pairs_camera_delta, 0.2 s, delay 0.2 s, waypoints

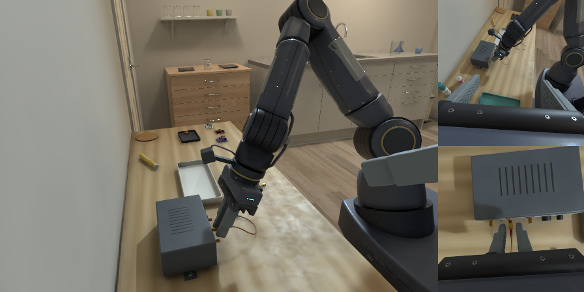R 3 170 580, -37 89 26, -26 -37 89, 17. L 178 5 229, -25 21 94, 92 -25 30, 110. Camera 431, -3 -92 -39

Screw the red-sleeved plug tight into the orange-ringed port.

R: position x=+0 y=+1 z=-2 rotation rx=+34.7 ry=-4.7 rz=+8.1 | L: position x=-1 y=+0 z=+0
